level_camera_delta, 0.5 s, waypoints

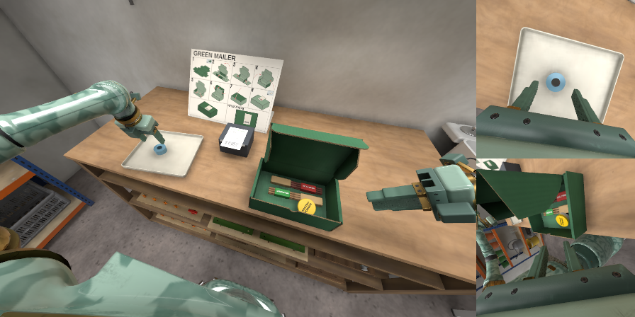R 303 325 152, -68 70 20, 68 71 -19, 30. L -328 418 447, 4 97 25, 99 0 -17, 66. Base. Head 17 50. Camera 1297, 0 77 64, 100 0 0

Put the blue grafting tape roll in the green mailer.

R500500500500500500499 L501555499501501500500 B500500500
